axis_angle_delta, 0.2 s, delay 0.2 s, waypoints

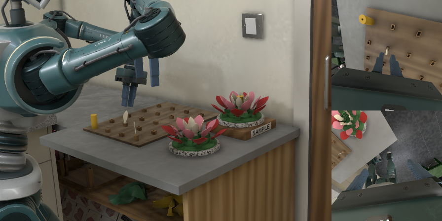R 321 -145 1148, 0 0 -100, 0 -100 0, 110. L 402 328 950, -27 -11 -96, 88 38 -29, 18. Base. Camera -133 -1489 1472, 34 90 -28, 93 -37 -6

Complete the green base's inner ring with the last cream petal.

right position: 0.0 0.0 0.0
left position: -0.8 -0.3 -3.2; rotation: -0.05 0.02 1.00 0.2
base: 0.0 0.0 0.0
